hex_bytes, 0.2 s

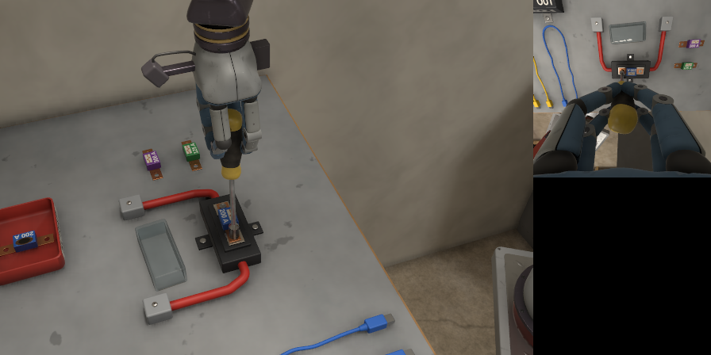R -46 495 567, 1 100 1, -34 0 94, 0, tips 19 -8 145, 18 7 147, -18 13 148, -18 -9 147. Base. Camera 715, 0 70 71, 100 0 0

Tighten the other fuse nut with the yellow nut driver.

7FE80A80080380C95DFFF800800800800800800800800800800800800800800800
